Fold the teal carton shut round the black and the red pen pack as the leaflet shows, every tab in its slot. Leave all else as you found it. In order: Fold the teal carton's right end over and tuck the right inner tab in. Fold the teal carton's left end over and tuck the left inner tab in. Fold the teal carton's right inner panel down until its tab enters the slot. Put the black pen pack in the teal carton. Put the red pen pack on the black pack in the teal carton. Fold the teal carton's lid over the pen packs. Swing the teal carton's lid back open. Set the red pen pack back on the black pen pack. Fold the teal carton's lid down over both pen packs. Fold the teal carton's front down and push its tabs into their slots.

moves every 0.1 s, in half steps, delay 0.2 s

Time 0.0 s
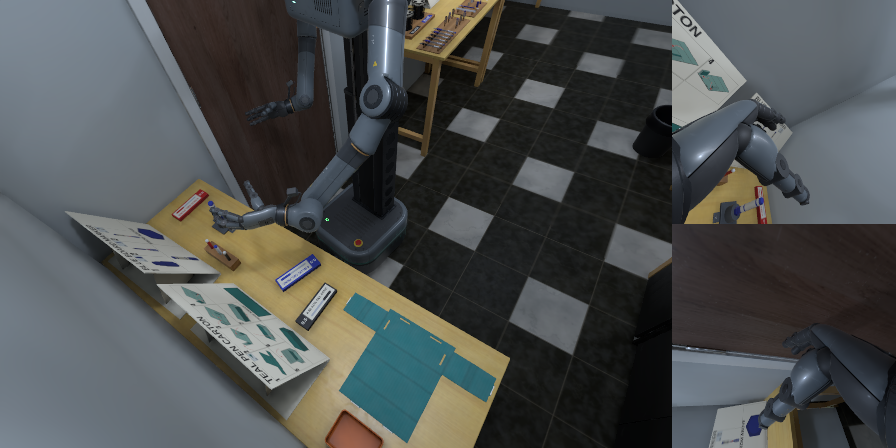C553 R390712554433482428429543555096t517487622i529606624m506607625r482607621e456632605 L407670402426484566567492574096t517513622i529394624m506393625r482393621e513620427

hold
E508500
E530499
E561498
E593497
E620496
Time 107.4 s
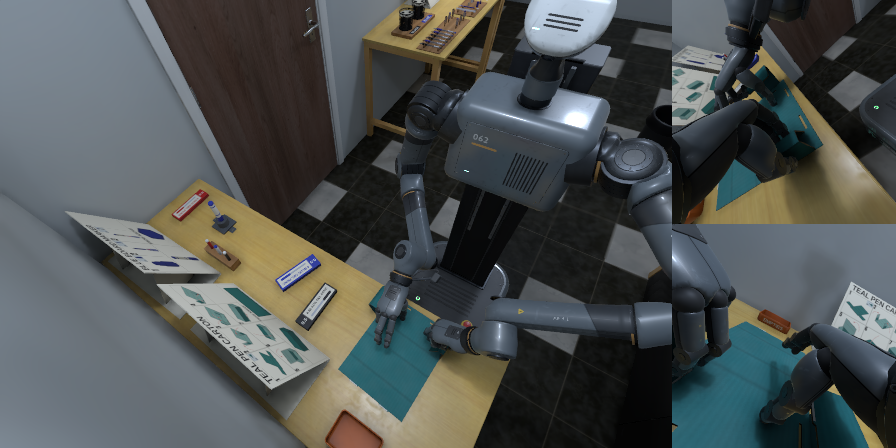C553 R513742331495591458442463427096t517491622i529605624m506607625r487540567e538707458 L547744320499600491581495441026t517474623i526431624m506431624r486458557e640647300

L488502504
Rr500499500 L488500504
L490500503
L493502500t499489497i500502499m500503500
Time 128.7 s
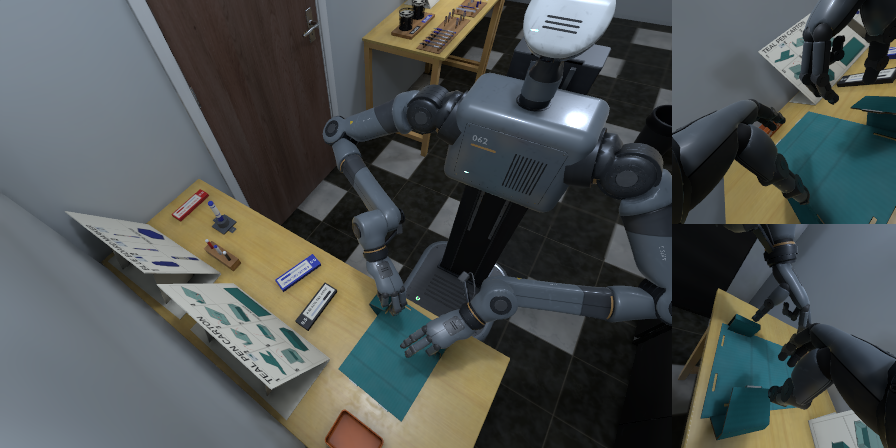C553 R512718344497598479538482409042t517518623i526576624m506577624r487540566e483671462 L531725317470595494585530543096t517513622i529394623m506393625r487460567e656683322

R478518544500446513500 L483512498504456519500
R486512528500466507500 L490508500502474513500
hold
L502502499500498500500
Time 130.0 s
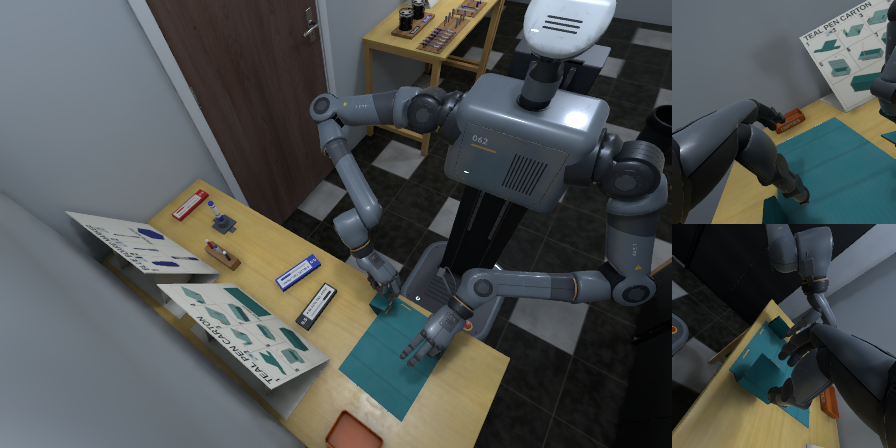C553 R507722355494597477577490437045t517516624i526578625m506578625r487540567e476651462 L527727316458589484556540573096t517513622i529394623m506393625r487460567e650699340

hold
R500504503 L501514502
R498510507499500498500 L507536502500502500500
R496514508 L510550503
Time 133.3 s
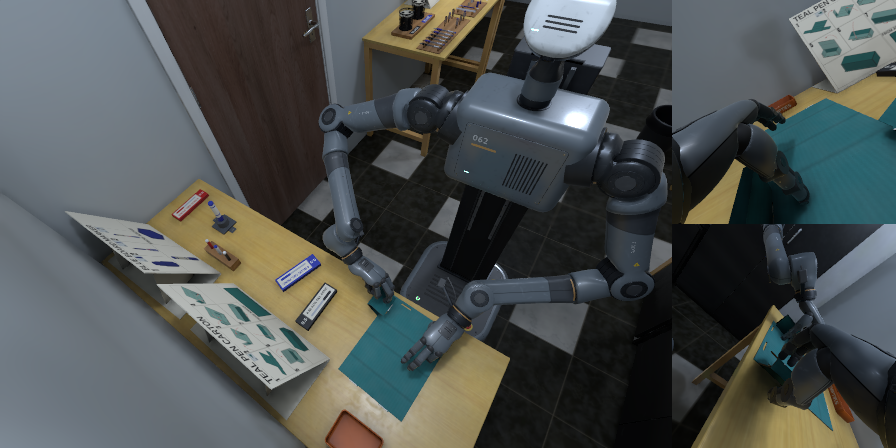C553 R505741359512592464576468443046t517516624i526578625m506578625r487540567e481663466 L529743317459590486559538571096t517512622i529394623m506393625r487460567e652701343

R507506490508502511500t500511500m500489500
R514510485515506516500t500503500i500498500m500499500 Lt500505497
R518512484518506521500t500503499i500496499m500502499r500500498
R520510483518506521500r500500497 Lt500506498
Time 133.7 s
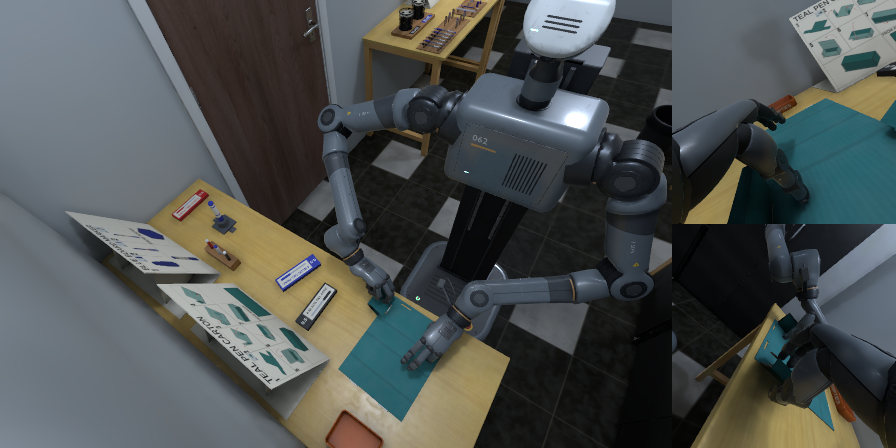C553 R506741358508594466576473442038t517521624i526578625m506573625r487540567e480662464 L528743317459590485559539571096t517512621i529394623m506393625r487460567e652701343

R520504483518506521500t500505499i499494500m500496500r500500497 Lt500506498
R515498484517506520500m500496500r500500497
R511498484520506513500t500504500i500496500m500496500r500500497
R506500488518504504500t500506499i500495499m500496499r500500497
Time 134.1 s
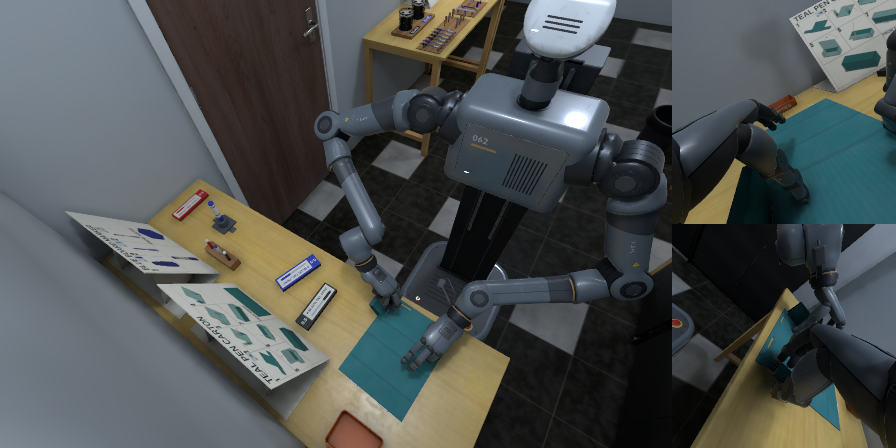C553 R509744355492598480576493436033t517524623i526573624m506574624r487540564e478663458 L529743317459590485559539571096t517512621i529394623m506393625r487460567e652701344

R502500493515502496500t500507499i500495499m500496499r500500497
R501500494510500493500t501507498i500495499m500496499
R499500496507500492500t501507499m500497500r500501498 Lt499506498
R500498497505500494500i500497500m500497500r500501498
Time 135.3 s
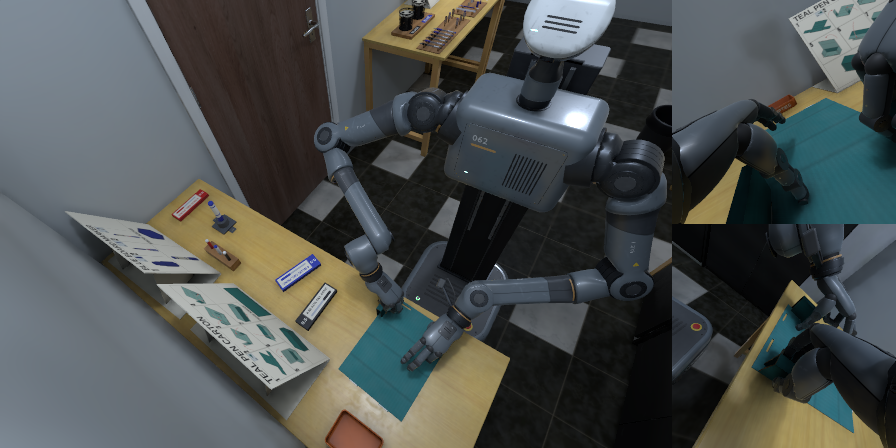C553 R511743353492600498575505434016t517532623i525564624m506564624r487542557e477666450 L528743317459590485559539571096t517512621i529394623m506393625r487460567e652701344

Rt500499500m500501500r500499504
hold
Rr500500502
Rr500500502
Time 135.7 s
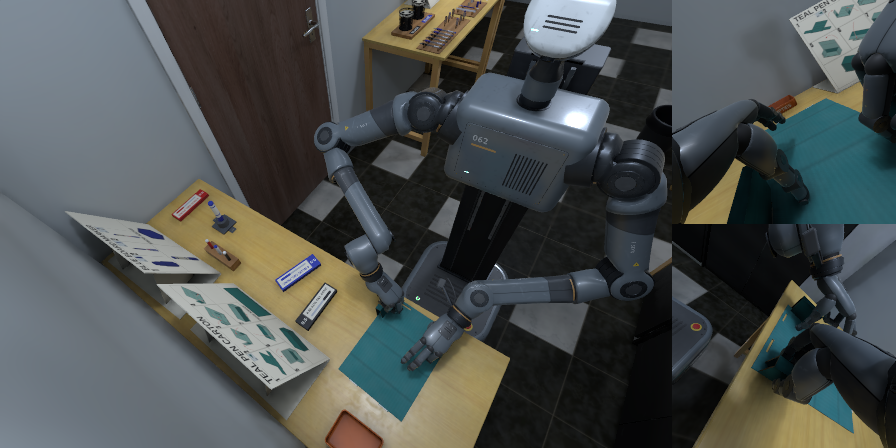C553 R511743353492600498575505434020t517529623i525565624m506566624r487541561e477666450 L529743317459590485559539571096t517512621i529394623m506393625r487460567e652701344

hold
R498502501t500501500m500499500 L503514500
Rt500502500 Lt500505498
hold
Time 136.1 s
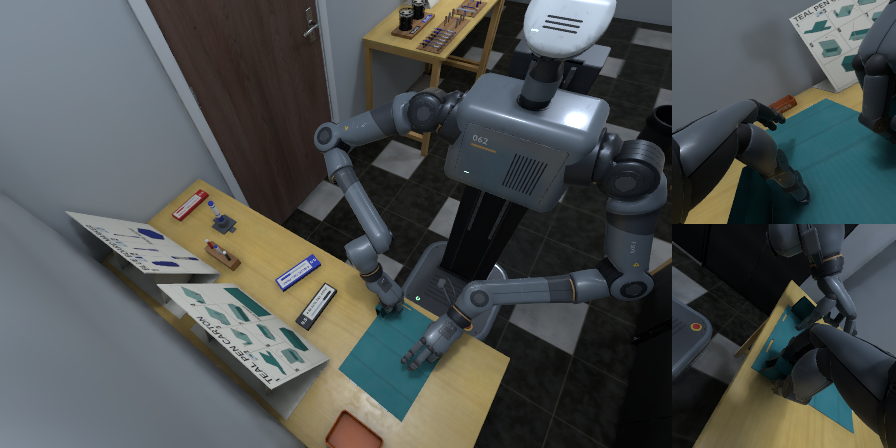C553 R511743353492600498575505434020t517529623i525565624m506566624r487541563e477666450 L529743317459590485559539571096t517512621i529394623m506393625r487460567e652701344

hold
Rt500501500 Lt500504498
hold
Rt501500500
R500500497r500500501 Lt499506498
hold
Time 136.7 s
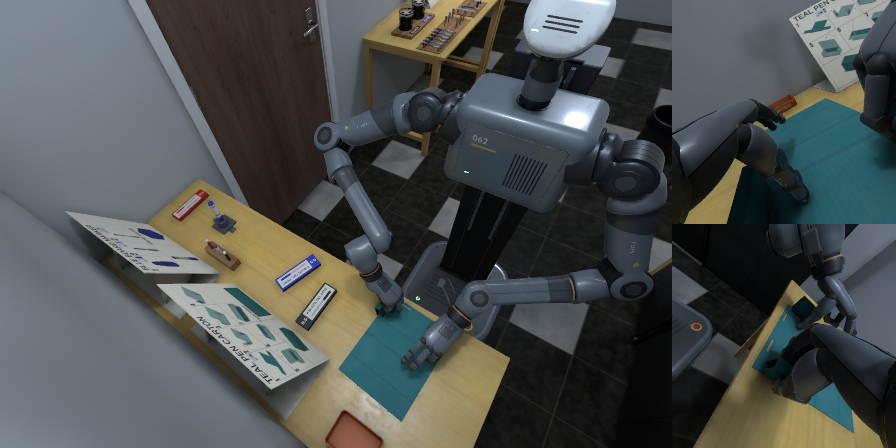C553 R511743353492600498575505434020t517529623i525565624m506565624r487541564e477666451 L528743317459590485559539571096t517512621i529394623m506393625r487460567e652701344

hold
Rt500501500m500501500r500499501 Lt500505498
hold
R502502496t500501500m500499500r500500499
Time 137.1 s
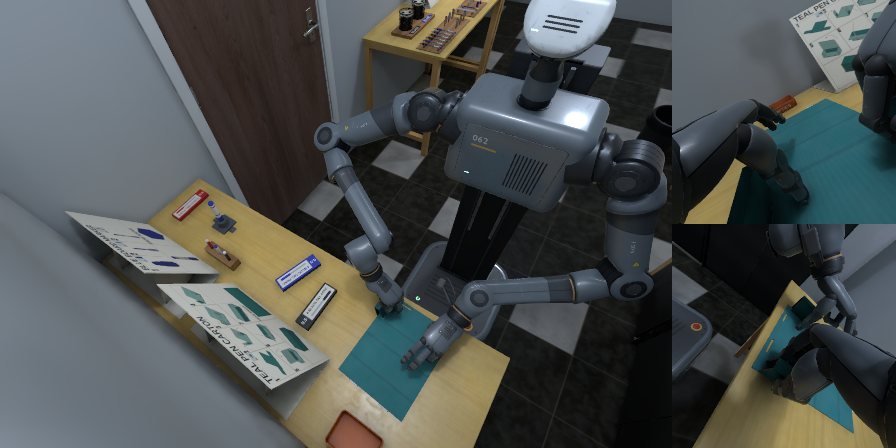C553 R511743353492600498575505434021t517528623i525565624m506565624r487541564e477666450 L528743317459590485559539571096t517512621i529394623m506393625r487460567e652701344

R504502495m500499500r500501499 Lt500504498
R504500495t500501500
hold
Lt500506498
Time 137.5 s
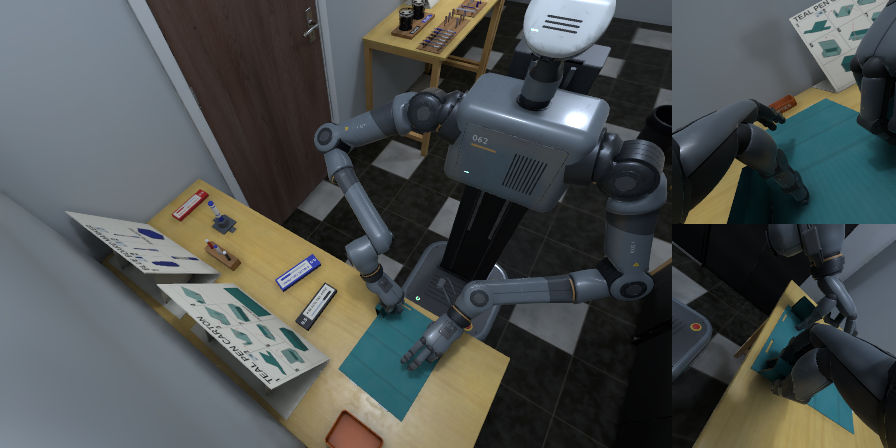C553 R512743352492600498575505434022t517527624i525565624m506565624r487541564e477667450 L528743317459590485559539571096t517512621i529394623m506393625r487460567e652701344

R498502501
Rm500499500
Rt500503499 Lt500505498
hold
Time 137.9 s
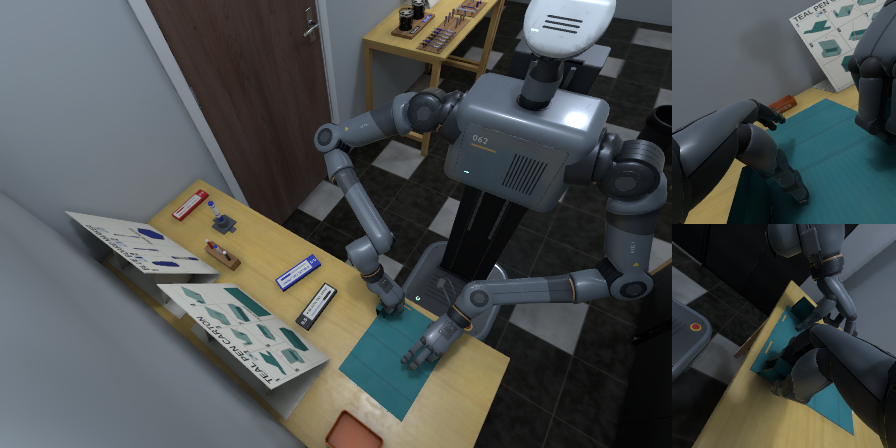C553 R512743352492600498575505434022t517527624i525565624m506565624r487541564e477667450 L528743317459590485559539571096t517512621i529394623m506393625r487460567e652701344

hold
hold
hold
R502500499m500499499
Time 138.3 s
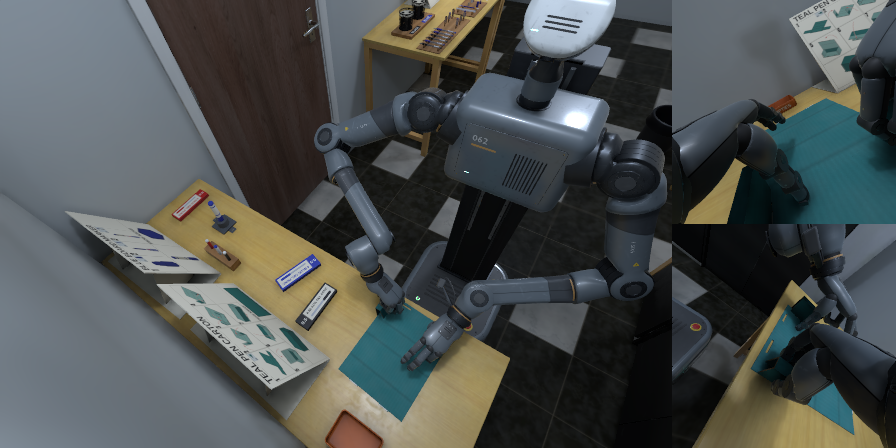C553 R512743352492600498575505434021t517527623i525565624m506565624r487541564e477667450 L528743317459590485559539571096t517513621i529394623m506393625r487460567e652701344

Rt501503500
hold
Rm500498500 Lt501504498
hold
Rt501504499
Lt500506498
Ri500499500
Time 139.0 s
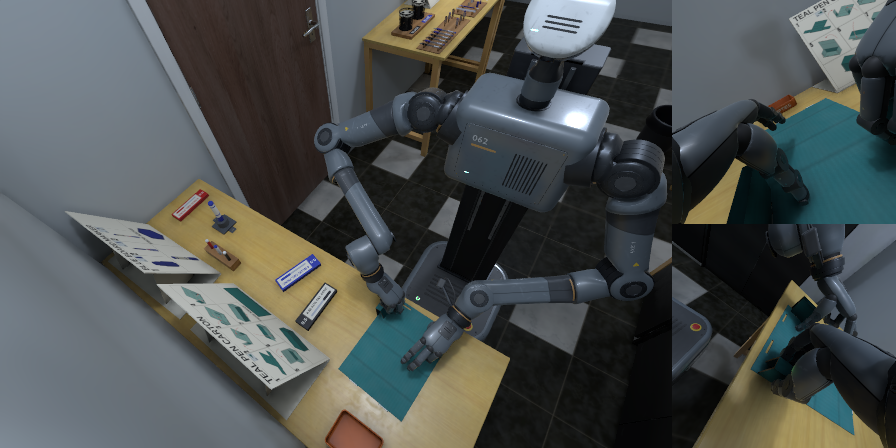C553 R512743352492600498575505434021t517527624i525565624m506565624r487541564e477667450 L528743317459590485559539571096t517512621i529394623m506393625r487460567e652701344

hold
hold
hold
Rm500499499 Lt500505498
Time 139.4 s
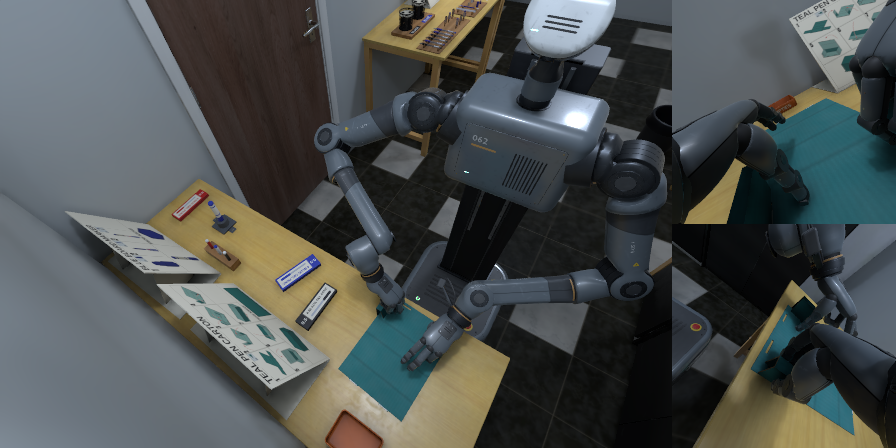C553 R512743352492600498575505434020t517528623i525565624m506565624r487541564e477667450 L528743317459590485559539571096t517513621i529394623m506393625r487460567e652701344

hold
Lt500504498
hold
Ri500499500
Lt500505498
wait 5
Rm500499500
Ri500499499
hold
hold
Ri500499500
hold
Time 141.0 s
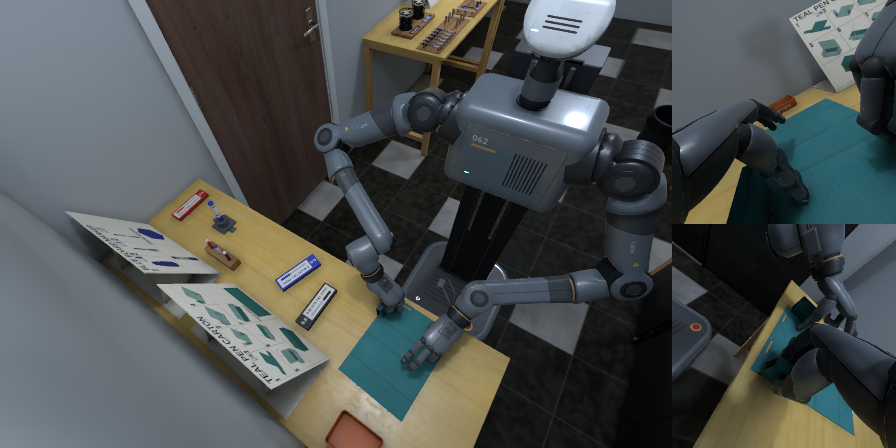C553 R512743352492600498575505434020t517528623i525564624m506565624r487541564e477667450 L528743317459590485559539571096t517513621i529394623m506393625r487460567e652701344

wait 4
Ri500498500
Lt500504498
Rt500502500i500501501m500500501r500499503
Rt500504499i500501500m500499500r500499502
R502500499t500508498i500498499m500497499r500500499
Rt500507499r500500497
Ri500499500r500500497
Rr500500497
Rt501503499r500500497
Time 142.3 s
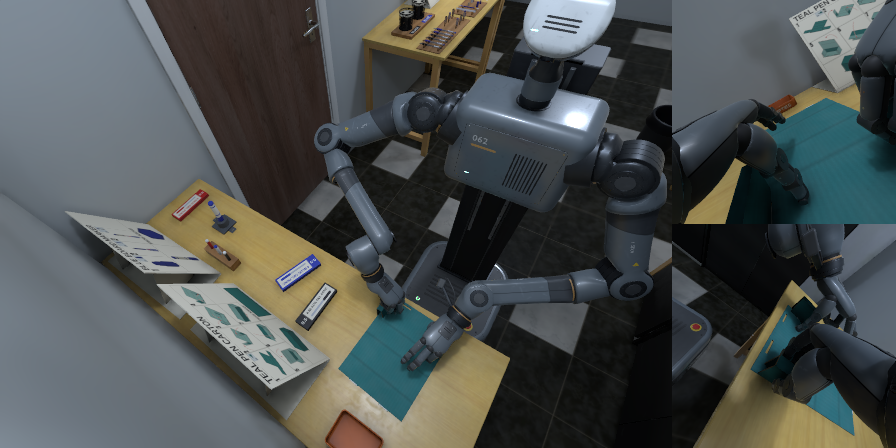C553 R512743352492600498575505434017t517530623i525563624m506564624r487540564e477667450 L528743317459590485559539571096t517512621i529394623m506393625r487460567e652701344

Rt501501499m500499500r500501498
Rt501501500i500501500m500499500 Lt499505498
Rt501500500m500501500r500500501
Rr500500502
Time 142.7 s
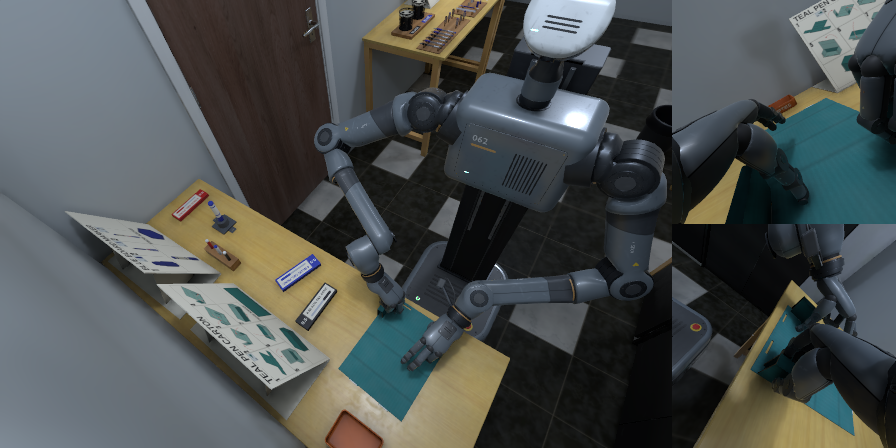C553 R512743352492600498575505434017t517530623i525564624m506564624r487540561e477667450 L529743317459590485559539571096t517512621i529394623m506393625r487460567e652701344

Rt500501500r500500502
Rt499500500r500499505
hold
hold
hold
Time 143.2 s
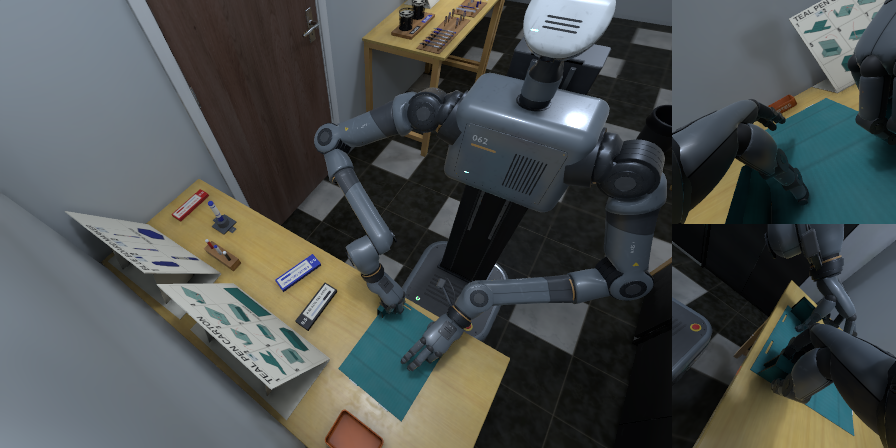C553 R512743352492600498575505434020t517529624i525565624m506565624r487541564e477667450 L528743317458590485559539571096t517512621i529394623m506393625r487460567e652701344

Rt500501500
hold
hold
Rt501501500
hold
hold
Rt500502499
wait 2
Rt500502500
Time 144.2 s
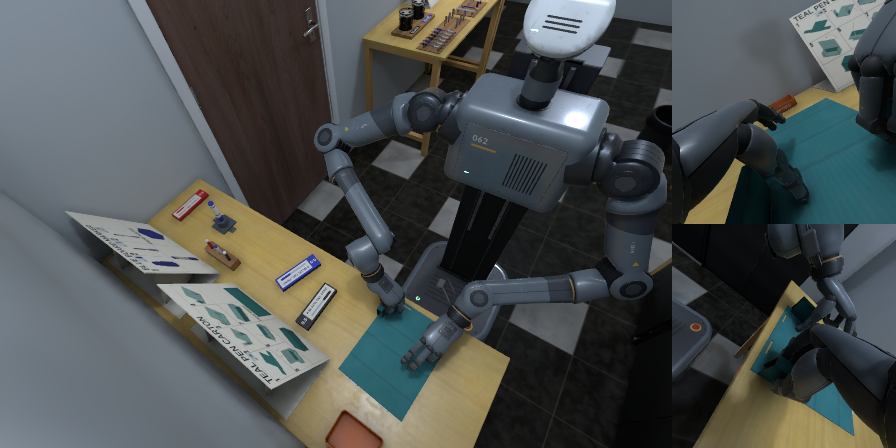C553 R512743352492600498575505434020t517528623i525565624m506565624r487540566e477667450 L528743317458590485559539571096t517512621i529394623m506393625r487460567e652701344

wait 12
Ri500499501m500499501
R500502497t500504499i500500501m500499500
Rt501508498i500498499m500497499r500501498
R502502499t500502500i500499500m500499500r500500501
R502504499r500500501
R502504499502500499500t500502500m500499500r500500501
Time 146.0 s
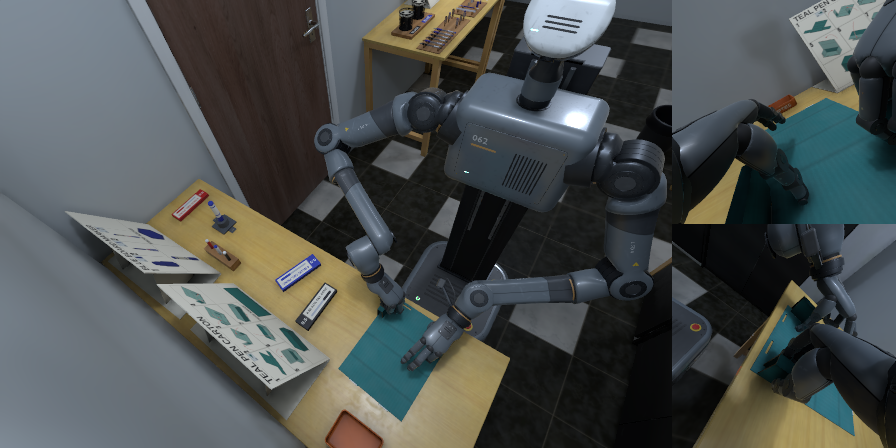C553 R512743352492600498575505434017t517530623i525564625m506564624r487540566e477667450 L528743317458590485559539571096t517512621i529394623m506393625r487460567e652701344

R499504498503500498500t501507498i500497499m500497499r500500498
R499504498t501505499i500498499m500498499r500500497
Rt500503499i500499499m500499499r500500497 Lt500505498
Ri500501500r500500497
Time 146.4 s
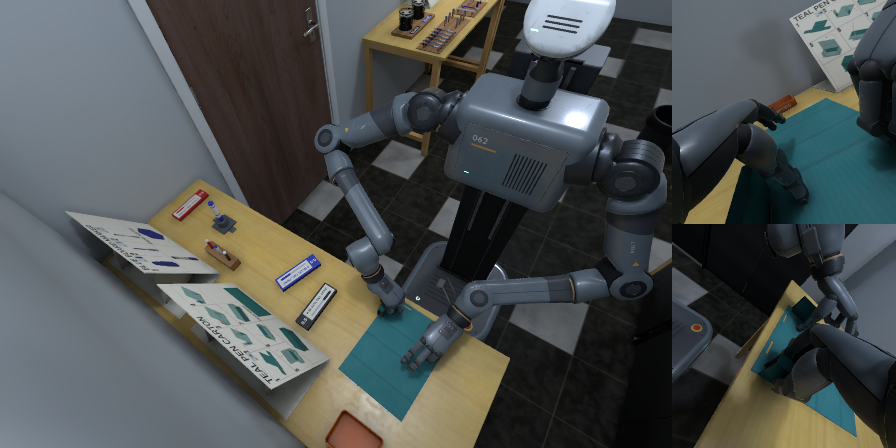C553 R512744352492600499575505434017t517530624i525563625m506563625r487540566e477667449 L528743317458590485559539571096t517512621i529394623m506393625r487460567e652701344

Rr500501498
Rt501505499i500499500m500498500r500501498
Rt501507498i500497499r500501498
Rm500497499r500500497
Rt501507499r500500497
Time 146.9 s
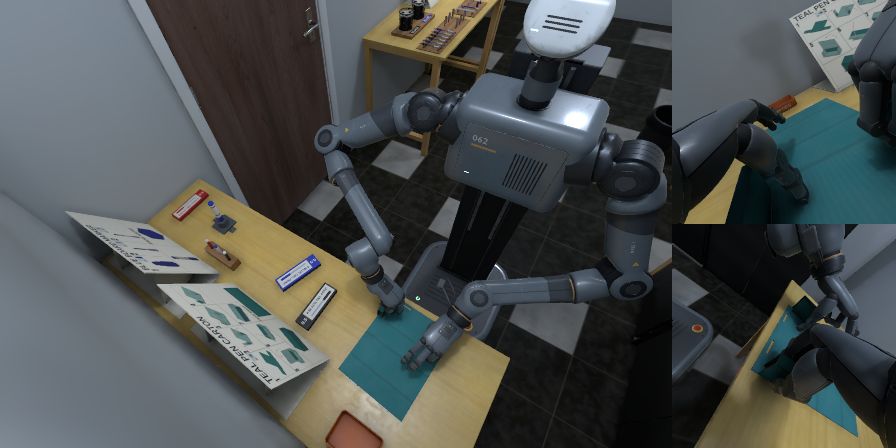C553 R512744352493600499575505434017t516530623i525563624m506563624r487541562e477667449 L529744317458590485559539571096t517512621i529394623m506393625r487460567e652701344

hold
Rr500501498
Rt501506499i500499500
Rt501505499m500498500
Rt500504499m500499500r500500501
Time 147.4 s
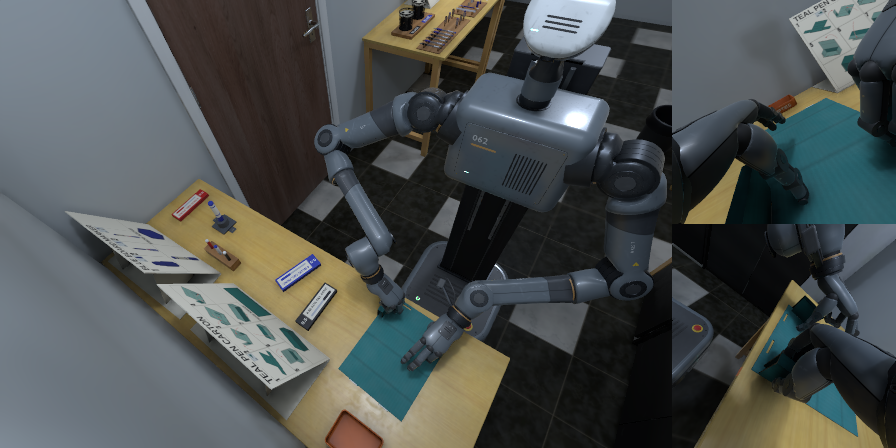C553 R512744352493600499575505434015t517531623i525562624m506562624r487542558e477667449 L529744317458590485559539571096t517512621i529394623m506393625r487460567e652701344

Rt500503499i500499500
Rt500502499i500501500m500500499r500499502
Rr500499503 Lt499505498
Rm500501500r500499503
Rt501505499i500499500m500498500
Rt501509498i500497499m500496499r500500499
Rt501510498i500496499r500501498
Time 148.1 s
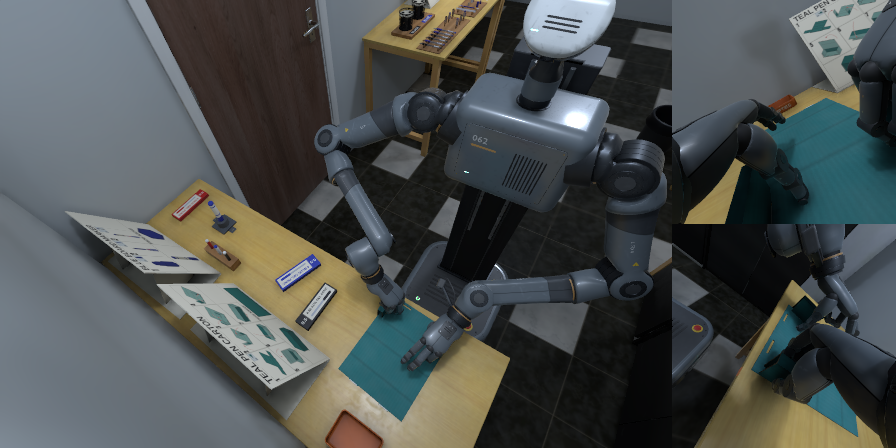C553 R512744352493600499575505434017t516530623i525563624m506563624r487541561e477668449 L528744317458590485559539571096t517512621i529394623m506393625r487460567e652701344

Rt501509498i500497499r500500497
Rt501507498i500498500r500501497
Rt501506499i500499500m500498499
Rt501505499
Rm500499500
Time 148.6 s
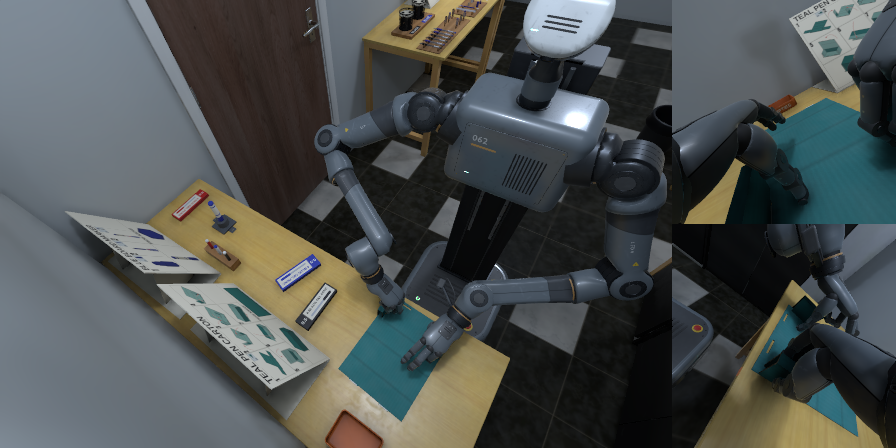C553 R512744352493600499575505434015t516531623i525562624m506562624r487542558e477667449 L528744317458590485559539571096t517512621i529394623m506393625r487460567e652701344

Rt501504499i500501500r500500501
Rt500503499r500499502
Rr500499503
Rr500499503
Rt501505499i500499500
Rt501506499r500501500
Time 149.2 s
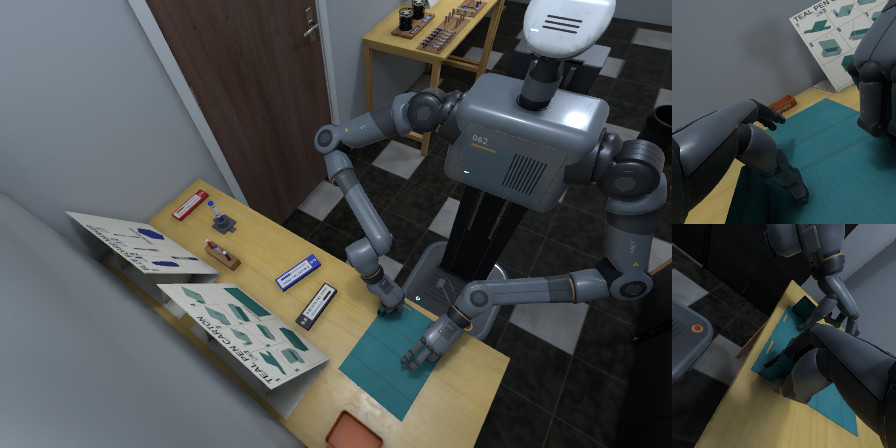C553 R512744352493600499575505434016t516530623i525562624m506562624r487541560e477667449 L528744317458590485559539571096t517512621i529394623m506393625r487460567e652701344

Ri500498500r500501499
Ri500499500r500501498
Rt500504499
R500506497502500499500t500503500i500501500m500499500r500499500 Lt500505498
R500510497503500498500t500502500r500499501
R499514498m500501500r500499502
R498516501t501502499m500501500r500500503
